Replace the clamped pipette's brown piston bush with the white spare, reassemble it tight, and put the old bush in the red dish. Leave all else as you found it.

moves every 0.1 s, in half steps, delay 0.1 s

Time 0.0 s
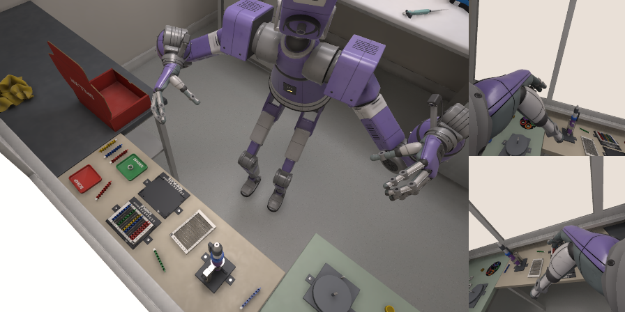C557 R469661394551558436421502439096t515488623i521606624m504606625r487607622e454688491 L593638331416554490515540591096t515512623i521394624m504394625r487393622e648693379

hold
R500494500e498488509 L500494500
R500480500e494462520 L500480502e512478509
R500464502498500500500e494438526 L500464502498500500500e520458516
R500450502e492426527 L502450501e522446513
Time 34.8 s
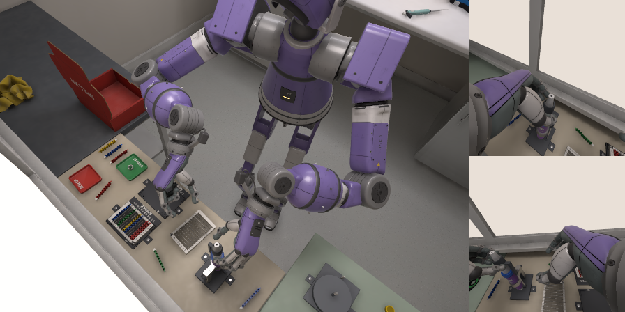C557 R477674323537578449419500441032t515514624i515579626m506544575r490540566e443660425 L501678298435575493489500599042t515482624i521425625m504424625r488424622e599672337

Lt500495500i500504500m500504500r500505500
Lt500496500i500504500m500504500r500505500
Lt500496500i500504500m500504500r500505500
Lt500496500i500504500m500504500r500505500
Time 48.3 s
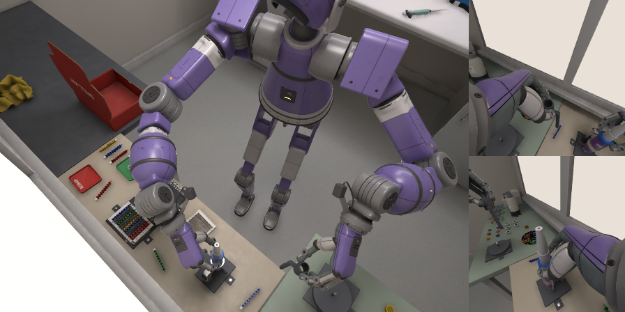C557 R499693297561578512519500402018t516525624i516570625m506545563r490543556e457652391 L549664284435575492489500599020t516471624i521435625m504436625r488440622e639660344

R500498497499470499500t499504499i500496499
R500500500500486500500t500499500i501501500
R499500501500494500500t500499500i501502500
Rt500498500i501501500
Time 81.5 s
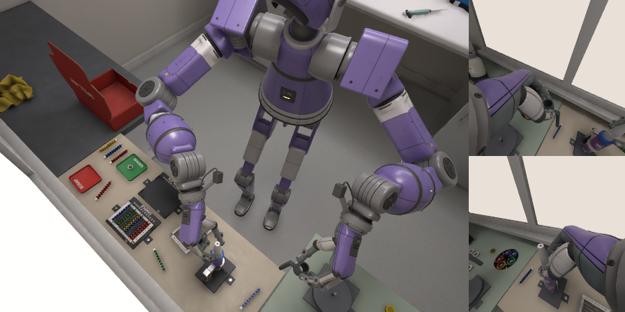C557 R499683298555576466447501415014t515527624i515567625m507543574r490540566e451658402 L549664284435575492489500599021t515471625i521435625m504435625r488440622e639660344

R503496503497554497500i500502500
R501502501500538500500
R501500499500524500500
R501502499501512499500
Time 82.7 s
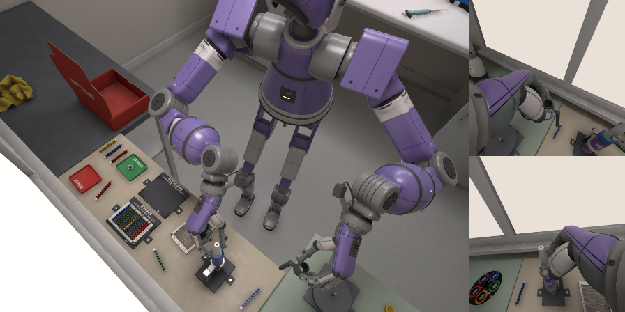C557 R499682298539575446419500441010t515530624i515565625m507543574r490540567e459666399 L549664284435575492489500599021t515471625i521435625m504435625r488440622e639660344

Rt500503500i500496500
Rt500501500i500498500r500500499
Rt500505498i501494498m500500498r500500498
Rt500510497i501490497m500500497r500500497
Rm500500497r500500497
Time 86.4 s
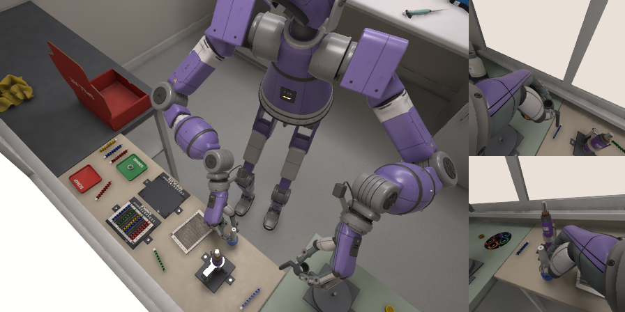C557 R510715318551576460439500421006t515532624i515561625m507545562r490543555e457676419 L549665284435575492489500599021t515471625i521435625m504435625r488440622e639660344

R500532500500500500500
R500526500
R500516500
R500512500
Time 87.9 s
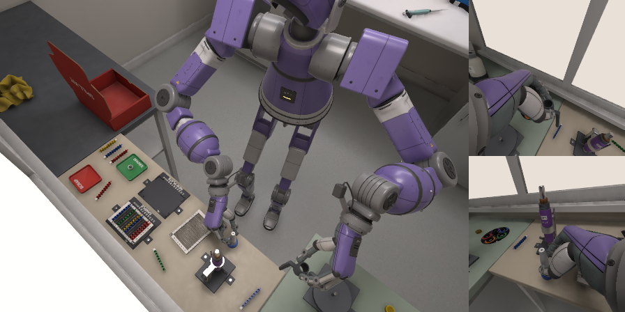C557 R510718318552576460439500420010t515530624i515564625m507545562r490543555e458678420 L549665284435575493489500599021t515471625i521435625m504435625r488440622e639660344

R496418502t500494500i500506500m500499506r500499505e471464488
R492412501m500500507r500499506e475464486
R487416497500504500500m500500506r500499505e479468484
R472420481500516500500m500500505r500499505e487472475
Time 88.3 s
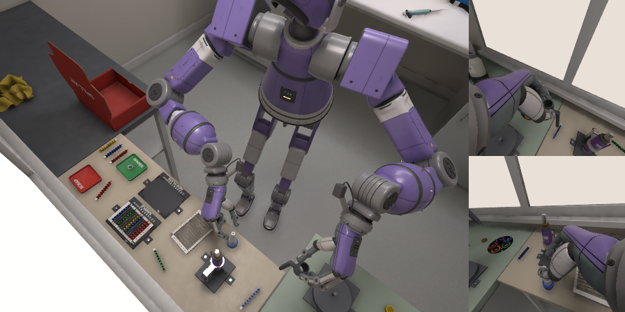C557 R508701318551576460439499421019t515524624i515570625m507544569r490542561e453672418 L549664284435575492489500599021t515471625i521435625m504435625r488440622e639660344

R455426466500524500500m500500502e495476466
R448428457501530499500m500500502e500476460
R448436454501532499500e506478457
R465460455500524500500r500500501e513486461
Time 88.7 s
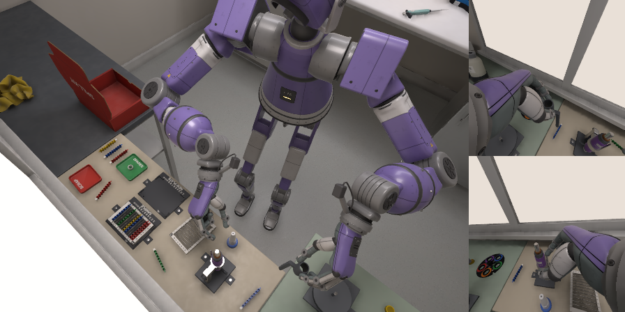C557 R499685311544576451425500433019t515523624i515571625m507544573r490541565e452666411 L549664284435575492489500599021t515471625i521435625m504435625r488440622e639660344

R488494463499514501500e518500471
R502516467499508501500t500504499i500496499r500500499
R510526477t500501500i500499500r500499500
R511520488t500503500i500497500
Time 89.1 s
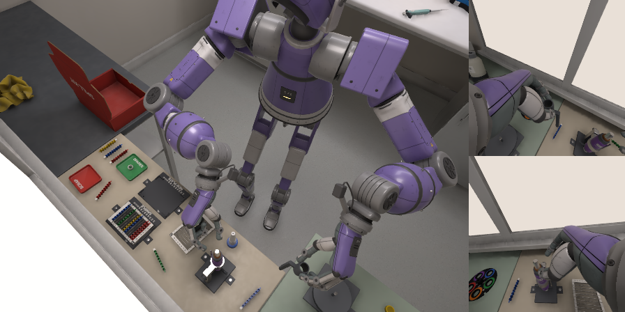C557 R496684303539576447419500441016t515525624i515569625m507544573r490541565e455665404 L549665284435575493489500599021t515471625i521435625m504435625r488440622e639660344

Rt501506499i501494499m500500497r500500497
R500500500t500499500i500501500m499500501r500501500
Rr500500501
R499502499t499497501i499503501m500500502
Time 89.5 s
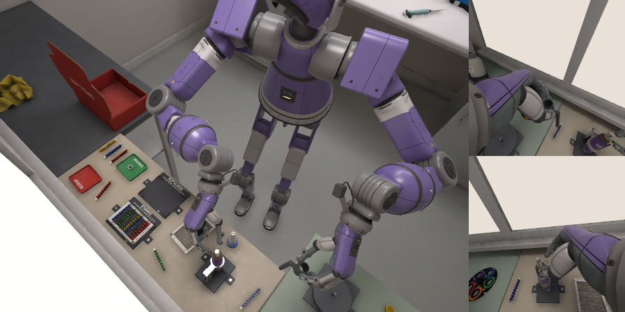C557 R497686302538576447419500441013t515527624i516567625m506544573r490541565e457666403 L549664284435575492489500599021t515471625i521435625m504435625r488440622e639660344

R504510493
R509518487499500499500i500499500
R512522484t500504499i500496499
R512522487t500501500i500499500
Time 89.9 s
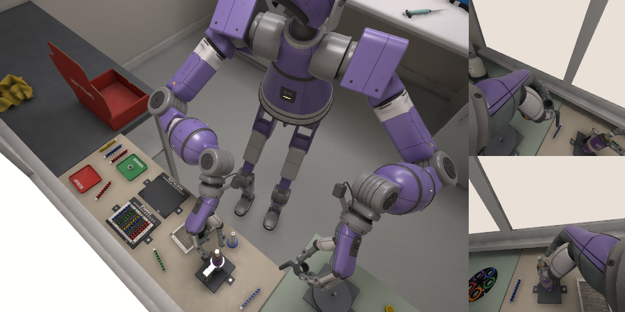C557 R498689300539575447419500441016t515525624i515569625m506544574r490540566e458667403 L549664284435575492489500599021t515471625i521435625m504435625r488440622e639660344

R507512493
hold
R501500499
Rt500502500i500497500
Rt500504500i500495500
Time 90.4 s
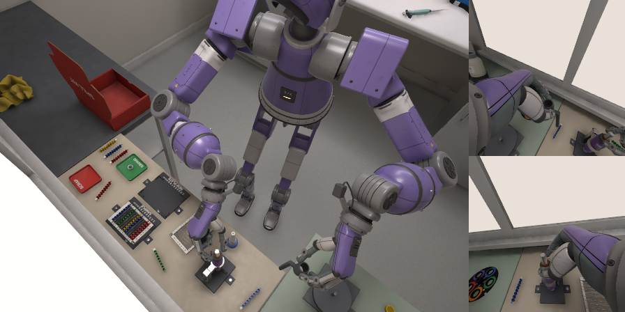C557 R499691298539575446419500441015t515526624i515568626m506544574r490540566e460669401 L549664284435575492489500599021t515471625i521435625m504435625r488440622e639660344

Rt500504500i500495500
Rt500504500i500495500
Rt500501500i500498500
Rt501505499i501493498m500500498r500500499
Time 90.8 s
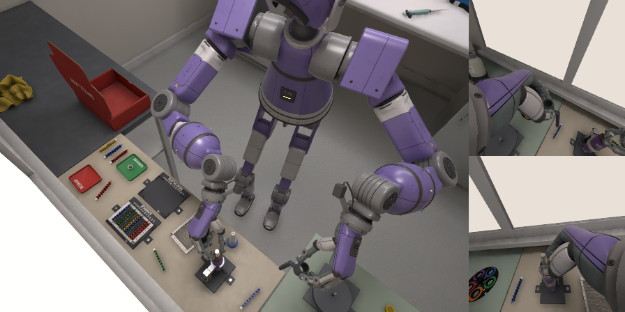C557 R499691298539575446419500441008t515530624i515562626m506544574r490540566e460669401 L549664284435575492489500599021t515471625i521435625m504435625r488440622e639660344

R500498500t501507498i501492497m500500497r500500497
R500490500m500500497
R500480500i501494498m500500497r500500497
R499468501m500500497r500500497
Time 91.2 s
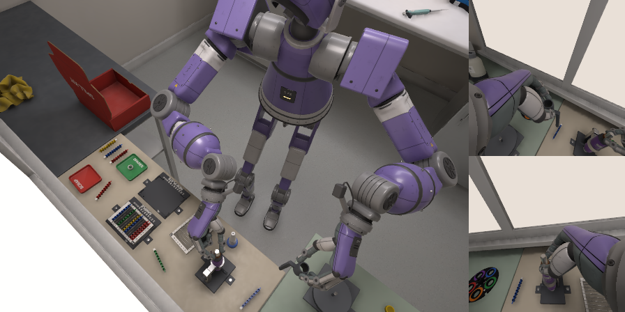C557 R499690298539575446419500441006t515532624i516561625m507544571r490540563e460668401 L549664284435575493489500599021t515471625i521435625m504435625r488440622e639660344

R499460501m500500497e489480488
R500456500t500506499m500500497r500500497e489476488
R500462500
R500476500m500500497r500501498
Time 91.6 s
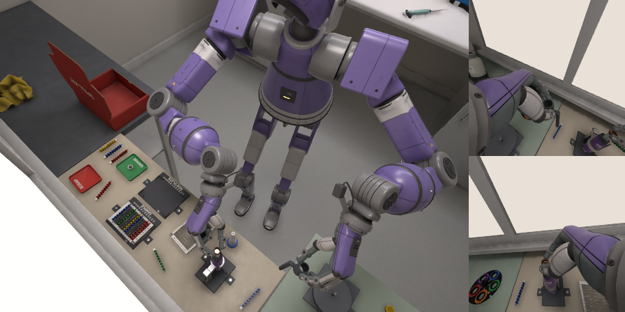C557 R499680298539575446419499441006t515532624i516561625m507544567r490540559e458664399 L549664284435575492489501599021t515471625i521435625m504435625r488440622e639660344

hold
R500498500
Rm500501499r500501499
R496498502
R481498513
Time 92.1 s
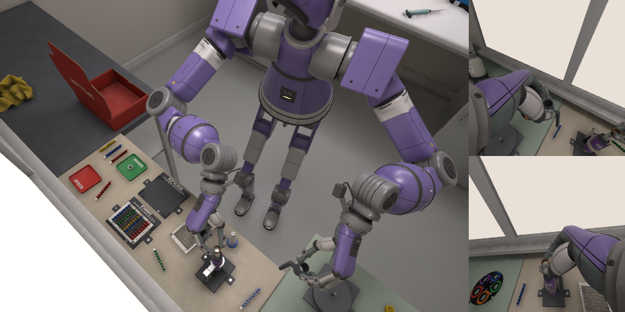C557 R499679298539575446419500441006t515532624i516561625m507544565r490541558e458664399 L549664284435575493489500599021t515471625i521435625m504435625r488440622e639660344

R462496525
R440494538501502499500
R422494549501504499500e450486563
R411502555500512500500e451486574
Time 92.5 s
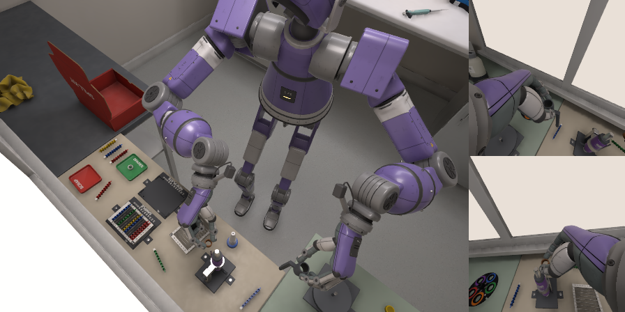C557 R490678304539575446419500442006t515532624i516561625m507545564r490542557e450662408 L549664284435575493489500599021t515471625i521435625m504435625r488440622e639660344

R403512561500522500500e457490579
R398518567500530500500e465492582
R392524571500534500500e473492582
R391524569500536500500e477488581
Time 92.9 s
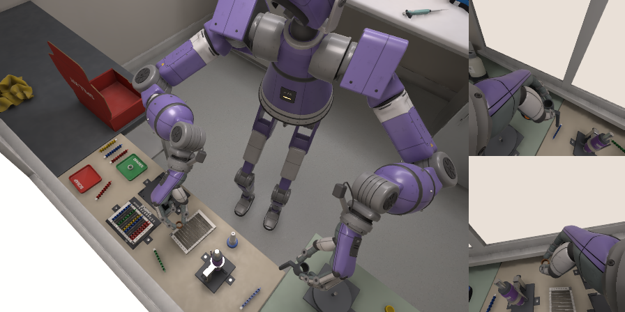C557 R469681318529575440410500456006t515532624i516561625m507545564r490542557e443660426 L549665284435575493489500599021t515471625i521435625m504435625r488440622e639660344

R390526571500536500500t502507498r500501500e481484576
R394526569501536501500e484480569
R394526569501538501500e487476563
R391526569500538500500
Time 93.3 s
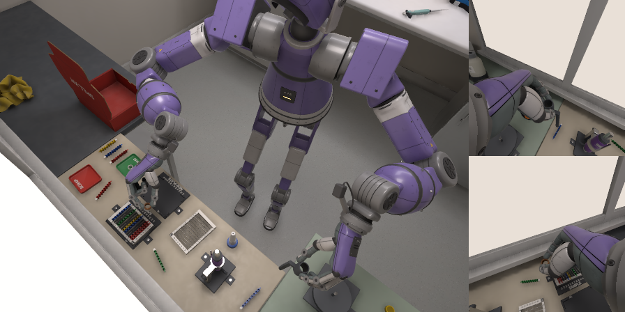C557 R448686331515575435402500478006t515532624i516561625m507545564r490543557e440657438 L549664284435575493489500599021t515471625i521435625m504435625r488440622e639660344

R392526568500536500500
R394524569500536500500
R394526569500536500500e494472540
R396532566501532501500e495474533
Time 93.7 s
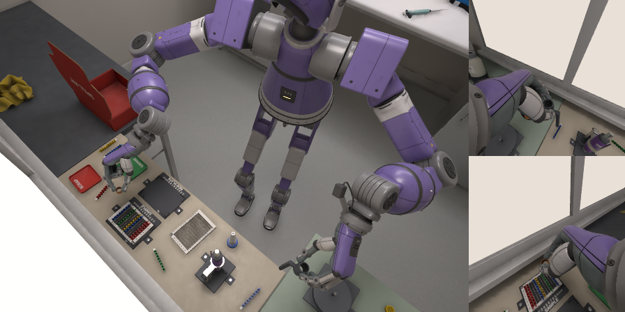C557 R421692347495575434400501508006t516532624i516561625m507545564r490543557e438650452 L549664284435575493489500599021t515471625i521435625m504435625r488440622e639660344

R403538559501526501500e497482527
R415542553500518500500
R422546549500514500500
R429550544
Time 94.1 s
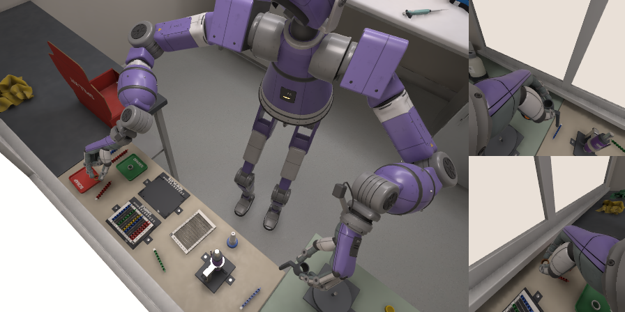C557 R403699358484575436403500524006t516532624i516561625m507545564r490543557e437647456 L549665284435575493489500599021t515471625i521435625m504435625r488440622e639660344

R432558544500504500500
R433560542
R441556536
R452548530
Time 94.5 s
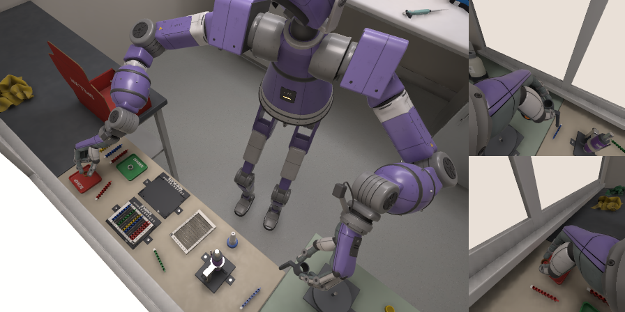C557 R388710368482575436404500528006t516532624i516561625m507545564r490543557e438648459 L549664284435575492489500599021t515471625i521435625m504435625r488440622e639660344

R466534523
R481516513
hold
hold
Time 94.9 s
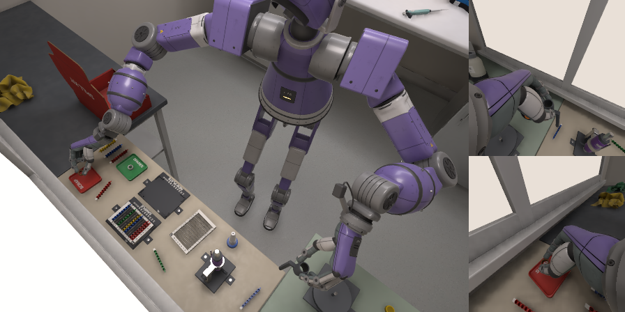C557 R380718373482575436404500528006t516532624i516561625m507545564r490543557e439651459 L549664284435575492489500599021t515471625i521435625m504435625r488440622e639660344

Lm500503499
R501504499
R503520500501500501500
R503536500e503518487
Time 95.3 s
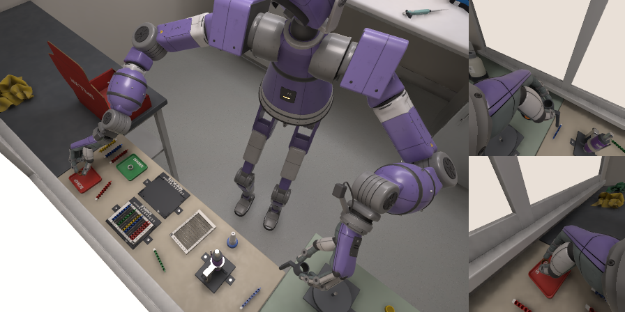C557 R380718372482575436404500528006t516532624i516561625m507545564r490543557e439651458 L549664284435575492489500599020t516471625i521435625m504436625r488440622e639660344

R501540501
R501536499
R500530500
R500522500
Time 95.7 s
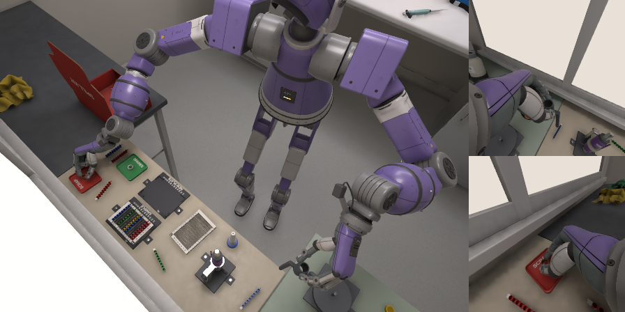C557 R380726372482575437404500528006t516532624i516561625m507545564r490543557e440655456 L549664284435575493489500599020t516471625i521435625m504436625r488440622e639660344

R500514500
R500510500
hold
hold
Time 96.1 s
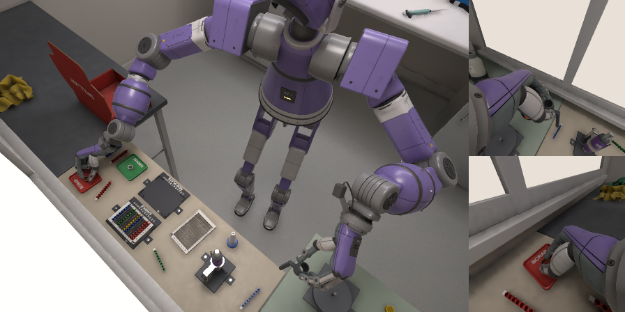C557 R380729372481575437404500528006t516532624i516561625m507545564r490543557e441658455 L549664284435575492489500599020t516471625i521435625m504436625r488440622e639660344

hold
Rt500503499i500497500
Rt499500500i500499500
Rt500499500i500501500
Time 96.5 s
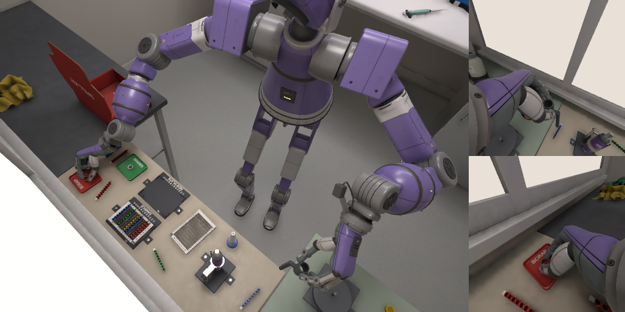C557 R380729372481575437404500528006t516532624i516561625m507545564r490543557e441658455 L549664284435575492489500599020t516471625i521435625m504436625r488440622e639660344

R500496500500498500500t500498500i500501499
R500478500t500498500i500502500
R501458501t500497500i500503500
R506444502504500498500t500495500i500505500m500500502r500499503
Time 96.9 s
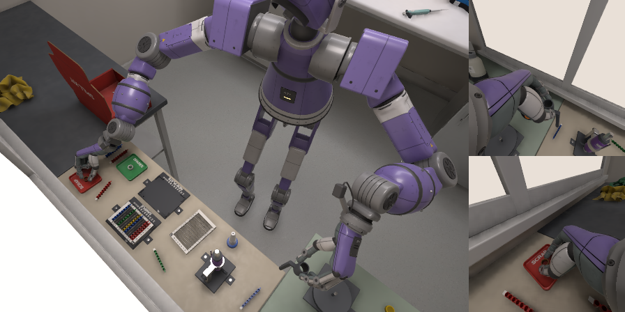C557 R380728372482575436404500527009t515530624i516563625m507545564r490543557e441657456 L549665284435575493489500599020t516471625i521435625m504436625r488440622e639660344

R513444503510498498500m500497504r500499505
R529454507517496496500i500503500m500499508r500499505
R546474511524494494500r500499505
R558486516529494494500i499501500m499501505 Lt500491498
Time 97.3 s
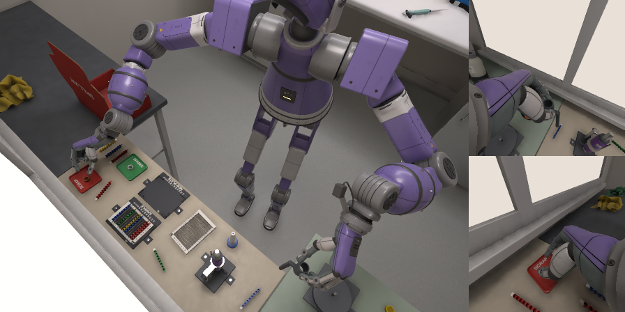C557 R385716374484581443403499525016t515525624i516568625m507543571r490541563e438646460 L549664284435575492489500599020t516471625i521435625m504436625r488440622e639660344

R562494517534492492500
R568496517536492492500r500499501
R566498516536492492500m500500501
R568498517536492492500
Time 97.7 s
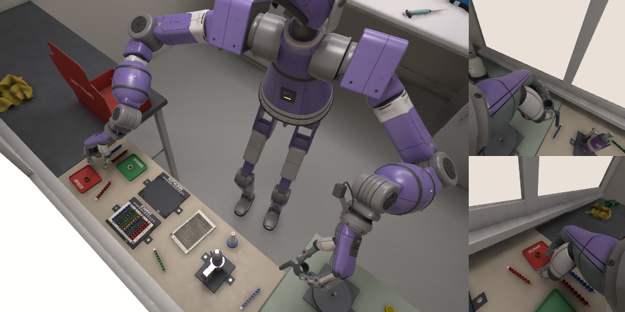C557 R397715378490592461402498521017t515525624i515569625m506544574r490541565e437644461 L549664284435575492489500599020t515471625i521435625m504436625r488440622e639660344

R566498516536492492500
R565502514534494492500e499510480 Lt501490497
R558508513529494494500
R540522509522496496500
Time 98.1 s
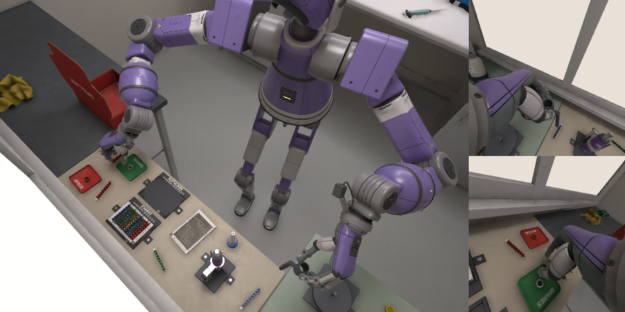C557 R411715383497599485401499515017t515525624i515569625m506543574r490540566e437645458 L549664284435575492489500599020t515471625i521435625m504436625r488440622e639660344

R523538504514498496500
R509544502
R501540501 Lt501490497
R500524500
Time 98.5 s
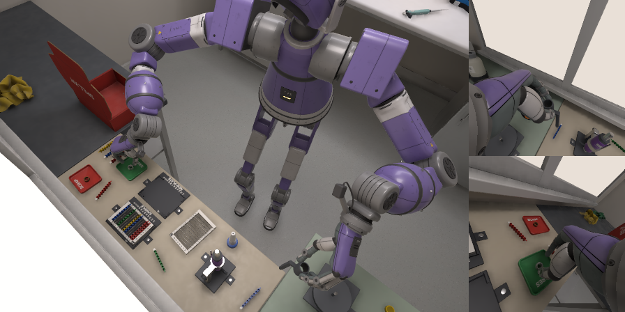C557 R417722384499600496401500513017t515525624i515569625m506543574r490540566e438650455 L549665284435575493489500599020t515471624i521435625m504436625r488440622e639660344

R501508499500498500500
R500502500
hold
hold
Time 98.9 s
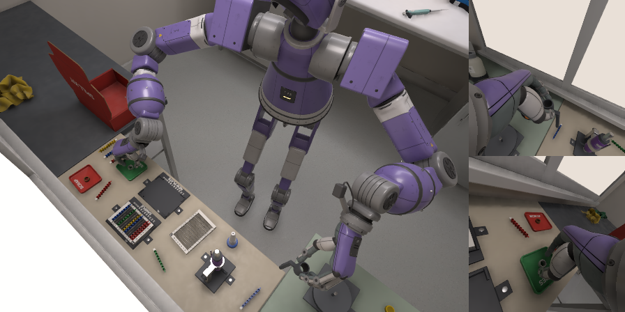C557 R417725384499600497401500512017t515525624i515569625m506543574r490540566e438651454 L549664284435575492489500599020t515471624i521435625m504436625r488440622e639660344

hold
R499500501
R496504504500502500500
R495508506
R497510503
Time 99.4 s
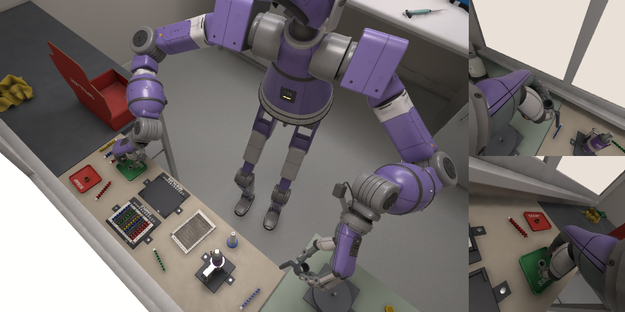C557 R417725385499600497401500513017t515525624i515569625m506543574r490540566e438651454 L549664284435575492489500599020t515471624i521435625m504436625r488440622e639660344

R500510500
R501512499
R500512500
R500510500
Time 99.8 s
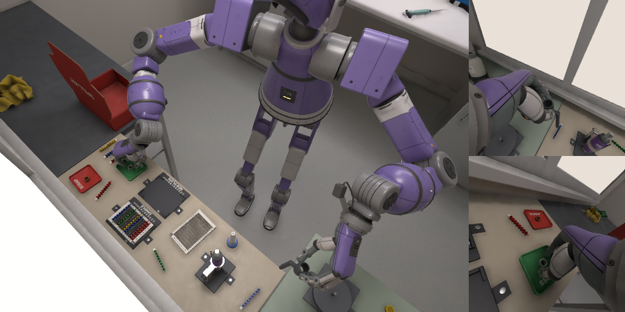C557 R417728385499600497401500513017t515525624i515569625m506543574r490540566e439652454 L549664284435575492489500599020t515471624i521435625m504436625r488440622e639660344

R500508500
R500508500
R500506500
R500500500
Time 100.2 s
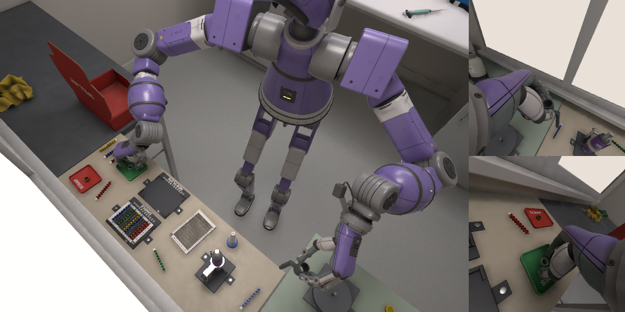C557 R417729385499600496401500513017t515525624i515569625m506543574r490540566e439653454 L549664284435575492489500599020t515471624i521435625m504436625r488440622e639660344

hold
Rt500499500
hold
Rt499499500
hold
Ri500501500
Rt500504500i500497500
hold
Rt500504500i500496500
Rt500504500i500496500
